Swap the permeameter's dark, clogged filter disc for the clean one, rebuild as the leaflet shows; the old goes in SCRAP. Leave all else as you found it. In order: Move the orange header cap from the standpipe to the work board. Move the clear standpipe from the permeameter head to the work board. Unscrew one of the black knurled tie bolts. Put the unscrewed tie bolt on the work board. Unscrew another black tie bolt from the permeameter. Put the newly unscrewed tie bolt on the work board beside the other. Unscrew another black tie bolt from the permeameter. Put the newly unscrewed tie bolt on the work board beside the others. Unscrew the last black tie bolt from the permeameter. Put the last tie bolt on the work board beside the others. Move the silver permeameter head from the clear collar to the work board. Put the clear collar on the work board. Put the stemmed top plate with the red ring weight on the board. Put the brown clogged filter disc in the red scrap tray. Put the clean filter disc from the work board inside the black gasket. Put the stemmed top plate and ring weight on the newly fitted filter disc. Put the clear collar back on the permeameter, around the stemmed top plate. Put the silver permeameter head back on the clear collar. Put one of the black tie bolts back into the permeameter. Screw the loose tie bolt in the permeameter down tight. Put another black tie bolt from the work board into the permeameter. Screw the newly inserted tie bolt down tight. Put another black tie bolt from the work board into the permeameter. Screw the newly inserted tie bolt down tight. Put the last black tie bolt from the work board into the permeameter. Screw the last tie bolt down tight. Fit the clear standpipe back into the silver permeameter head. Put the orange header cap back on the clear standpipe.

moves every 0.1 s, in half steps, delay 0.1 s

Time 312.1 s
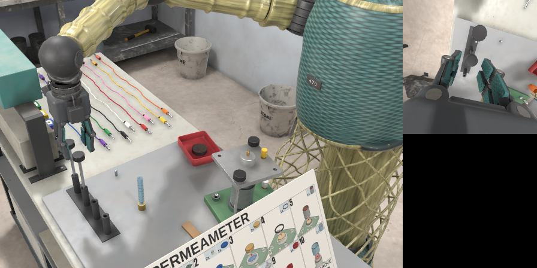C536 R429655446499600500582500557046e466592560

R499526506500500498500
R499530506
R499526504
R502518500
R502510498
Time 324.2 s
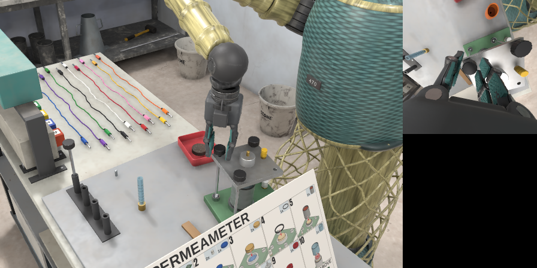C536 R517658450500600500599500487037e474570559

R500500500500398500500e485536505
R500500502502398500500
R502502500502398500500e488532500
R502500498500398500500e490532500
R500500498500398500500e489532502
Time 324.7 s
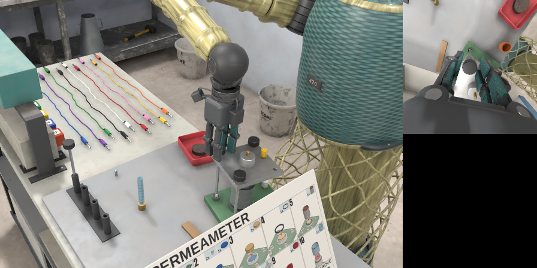C536 R517658450500600500566500575037e470579559

R500500500502398500500
R500500500502398500500e492528499
R502500498500398500500
R500500500500398500500e494526501
R500500500500398500500e494526501
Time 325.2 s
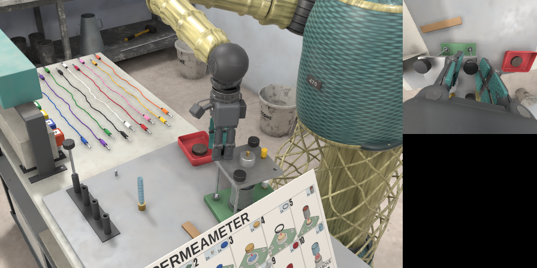C536 R517658450500600500475500597037e468586559

R500500500502398500500e494526499
R500500500502398500500e494524499
R502500500500398500500e496522497
R502500500500398500500e496520499
R500500500502424500484
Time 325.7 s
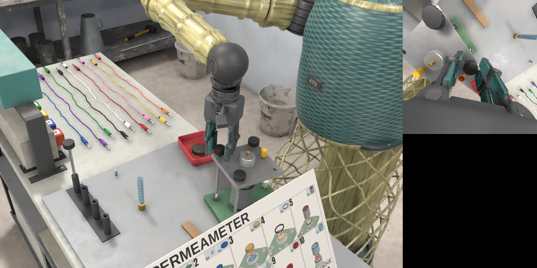C536 R517658450500600500406500534037e466593559

R500500498500502500500e500500500
R500500498500572500500e502490500
R502500498500598500500
R502500498498604500500e504480503
R502500498498604500500
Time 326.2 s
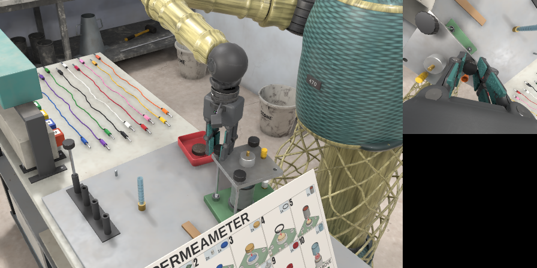C536 R516658451500600500421500562027e467591559

R502500498498604500500e506478499
R504500499498604500500e504482503
R504500499498604500500
R504500499498604500500e506476501
R502500498498604500500
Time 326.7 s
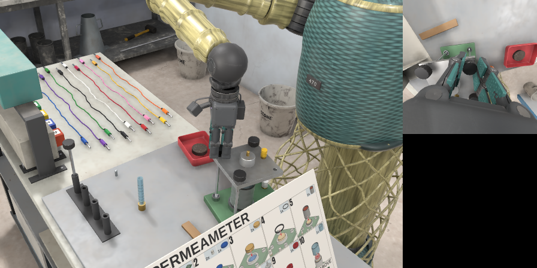C536 R516658451500600501508499600027e468585559

R502500498498604500500e508474499
R502500498498604502500e508476499
R502500498498602502500
R502500498498602502500e510470500
R503500496498602502500
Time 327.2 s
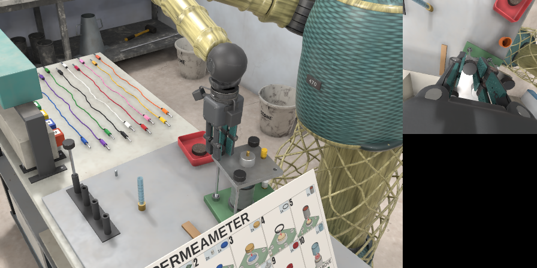C536 R517658451501600501587499549027e471578559

R502500498500602502500e513468496
R502500498500602502500
R502500498500602502500e515464496
R502500498500602502500e515466495
R502500498500602502500e517464495
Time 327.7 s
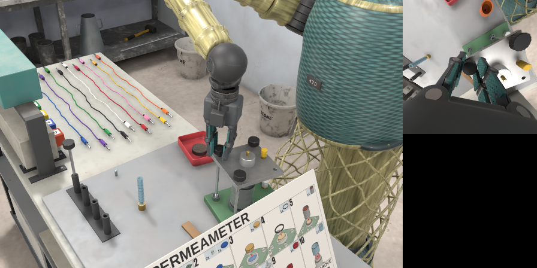C536 R517658451501600500590499456027e474569559

R502500498500604502500e519460493
R502500498500606502500e524456492
R500500498500606502500e526454492
R500500498500606502500e528454491
R500500500500606502500e530452489
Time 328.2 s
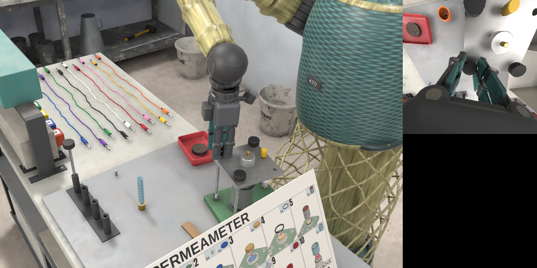C536 R517658451501600500511500401027e479559557

R502500500500608502500e532452489
R502500500500608500500
R502500500500602500500e537450486
R502500500500598502500
R502498500500576502500
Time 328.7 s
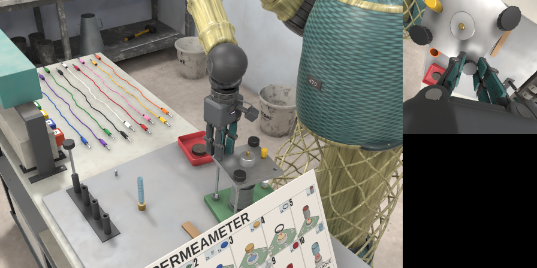C536 R517658450501600500423501437027e488546554

R502498500500536502500
hold
hold
R502498500500452500510e481522507
R502500500500406500500e461546516
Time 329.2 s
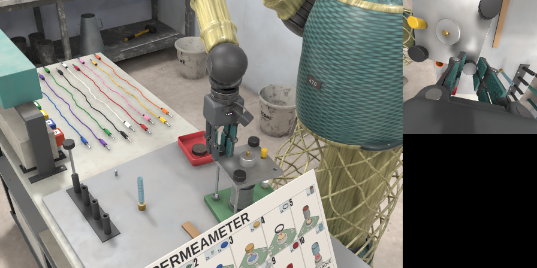C536 R517658450500600500411501454027e494539552

R502500500500390500500e457552515
R500500500500390500500e459554513
R500500498500392500500e463552512
R500500498500392500500e468550511
R500500500500394500500e472546507
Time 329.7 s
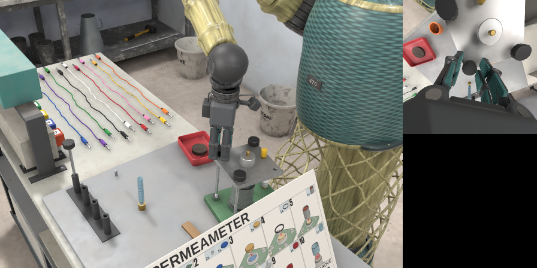C536 R517658450500600500493500400037e483553556

R500500500502394500500e474542508
R502500500502394500500e475544506
R500500498500396500500e477544506
R500502500500398500500e481540505
R500502500500398500500e483536503
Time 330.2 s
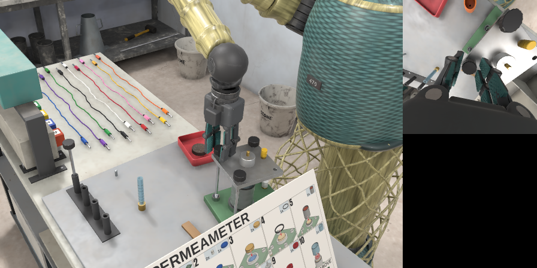C536 R517658450500600500580500440037e476565558

R502500500500398500500e485534504
R502500498500398500500e486534502
R500500500502398500500e488534500
R500500500502398500500e488532500
R502500500500398500500e487534504
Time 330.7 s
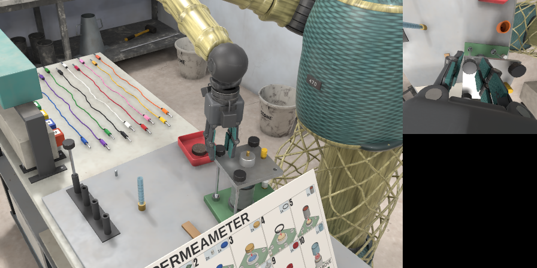C536 R517658450500600500594500533037e472574559

R502500500500398500500
R500502500502398500500e492526499
R500500498500398500500e490534498
R500500498500398500500e489532502
R500500500500398500500e494522501
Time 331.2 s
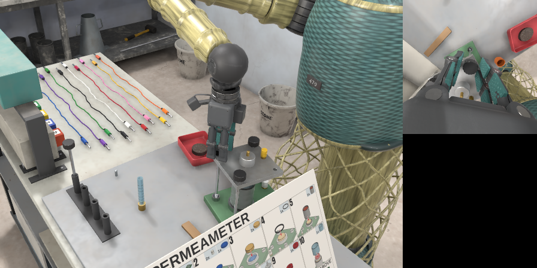C536 R517658450500600500526500597037e469583559

R502500500502398500500e494524499
R502500500502398500500e494524497
R500500500500398500500e494524501
R500500500500398500500e494524501
R500500500500398500500e494526501
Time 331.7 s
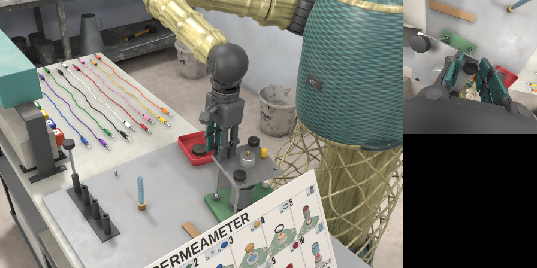C536 R517658450500600500434500575037e467589559

R500500498500398500500
R500502500502398500484e496520499
R502500500502452500500
R500500500500536500500e502492498
R502498498498588500500e504482501
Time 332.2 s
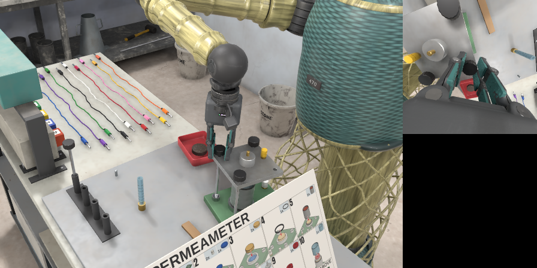C536 R517658450500600501402500519027e466595559

R502498498498602500500e504480503
R502498498500602500500e504478501
R502498498500602500500e506474499
R502498498500602502500e506474499
R504498499500604502500e506476499
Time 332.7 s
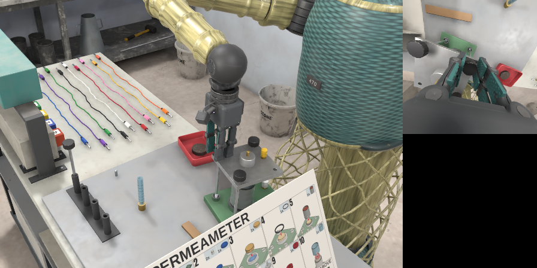C536 R516658451500600500458500591026e467589560

R504498499498604500500
R504498499498602500500e508472499
R502498498500602500500e506476499
R502498498498602500500e508474499
R502498498498602502500e511470498
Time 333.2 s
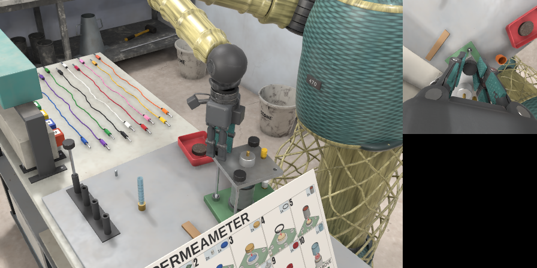C536 R516658451500600500552499585026e469582559

R502498498500602502500e511470498
R503498496498602502500
R503498496498602502500e513466498
R503498496498602502500e513468496
R502498498498602502500e514464498
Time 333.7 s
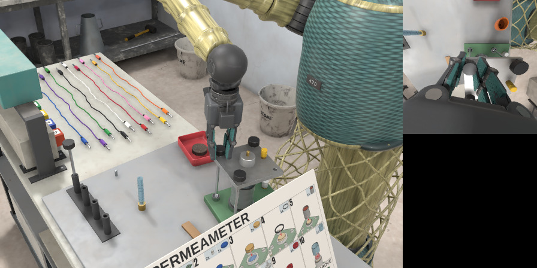C536 R517658451500600501600499505026e472574559

R502498498498602502500e517462497
R502498498498602502500e517464495
R502496498500602502500
R500496498500604500500e521458494
R500496498500606502500e521460494
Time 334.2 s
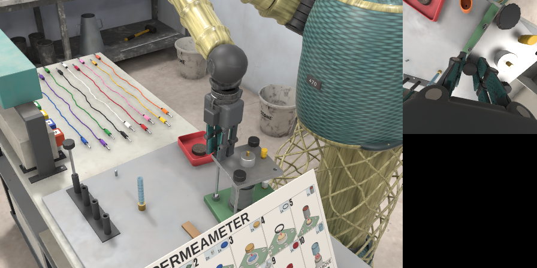C536 R517658451501600500560500420026e477564558

R500496498500608502500e526456492
R500496498500608502500e528452493
R500496498500606502500
R500496498498606502500e534448490
R500496498500608502500e536452490
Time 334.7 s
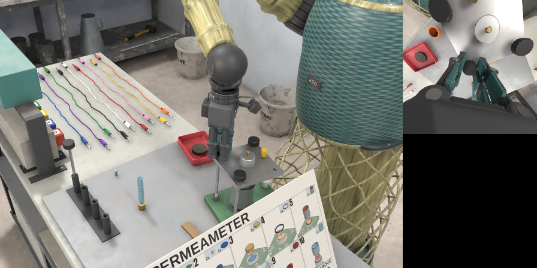C536 R517658450501600500463501407026e484552555

R500496500500610502500e543446487
R500496500498598502500
R500496500500556502500
hold
hold
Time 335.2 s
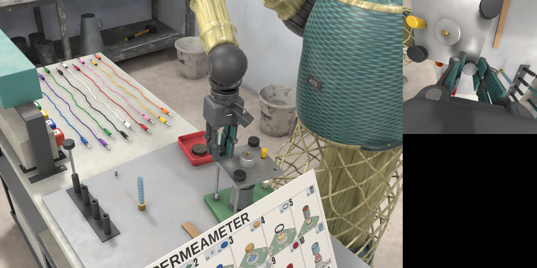C536 R517658450501600500409501459026e493540552

R502496500500452502510
R502496500500404502500e465540514
R502496500500390500500e456552517
R500500500500392500500e459552513
R500502498500394500500e463550512
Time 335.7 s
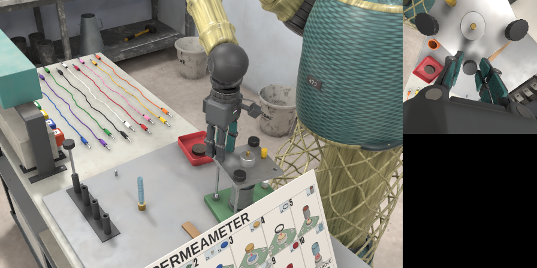C536 R517658450500600500454500411036e487547555

R502502498502394500500e468550509
R500500500502392500500
R500500500500392500500e474544510
R502500500500394500500e472548507
R500502500502396500500e477544506
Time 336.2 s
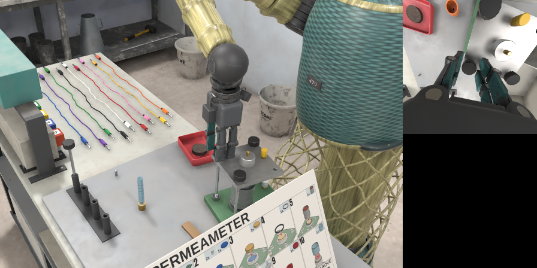C536 R517658450500600500552500414036e479560557

R500500500502398500500
R502500500502398500500e483536503
R502500498500398500500
R500502500500398500500e483538503
R500500500502398500500e483540503
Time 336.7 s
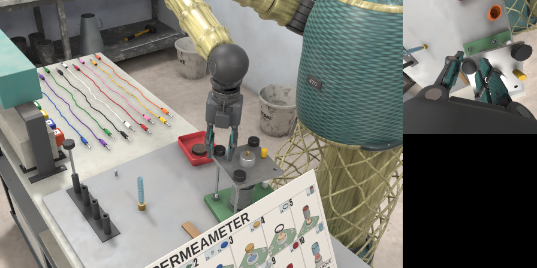C536 R517658450500600500600500495036e474570559

R500500500502398500500
R500500500500398500500e489530502
R502500498500398500500e489530502
R500502500502398500500e490532500
R500500500502398500500
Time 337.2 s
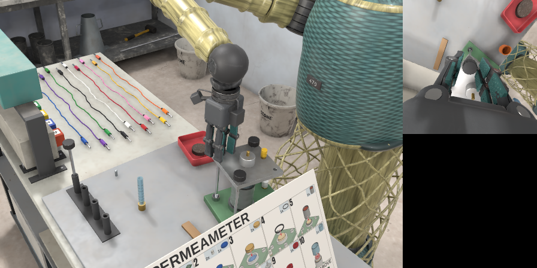C536 R517658450500600500560500580036e470579559

R502500500500398500500e492526501
R502500500500398500500e492528501
R500500500502398500500e492530499
R500500498502398500500
R500500498500398500500e494524501
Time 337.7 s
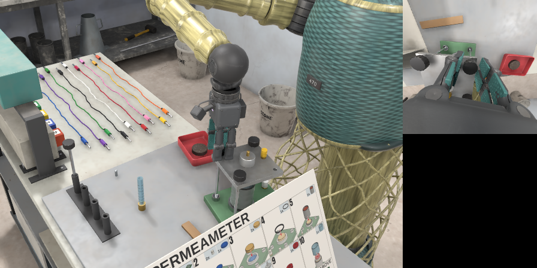C536 R517658450500600500468500595036e468587559

R500500500500398500500e494528501
R500500502502398500500e494526501
R500500500502398500500
R502500498502400500485e496518499
R502500498500452500500
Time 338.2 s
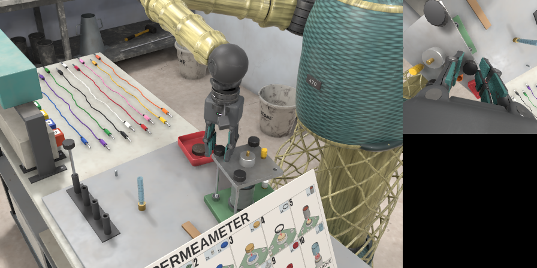C536 R517658450500600500404500527036e467593559

R500500500500534500500e500496502
R500500500500588500500
R502500500498602500500e503478505
R500498500498602500500e504484503
R502498498500602500500e504480499
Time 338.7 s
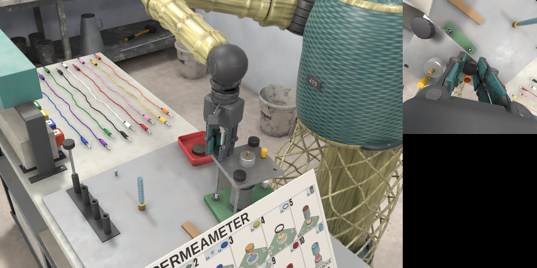C536 R516658450500600500427500569026e467591560

R502498498500602500500e506476499
R504498499498602500494e506476501
R504498499498602500500e506476501
R502498498498602500500e508472499
R502498498500602500500e508472499
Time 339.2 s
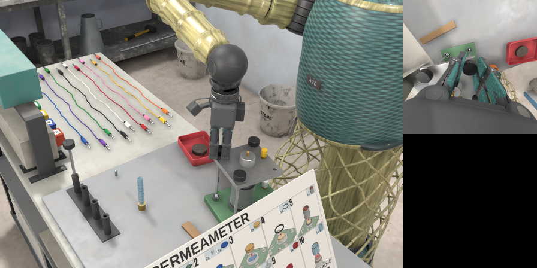C536 R516659451500600500516500599026e468585560

R502498498500602500500e509474497
R502498498498602500500e511470498
R502498498498602500500e511470498
R502498498498602502500e511470498
R503498496498602502500e511472498
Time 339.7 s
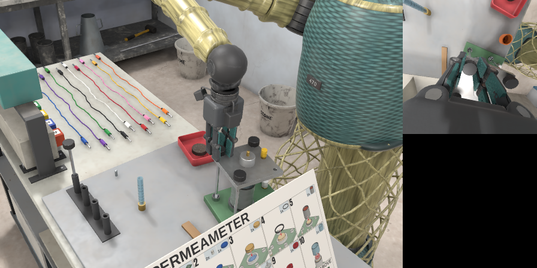C536 R516659451500600501591499542026e471577559

R503498496498602500500
R502498498498602500500e517462497
R502498498498602502500e515466496
R502498498498602502500
R502498498498602500500e519462495
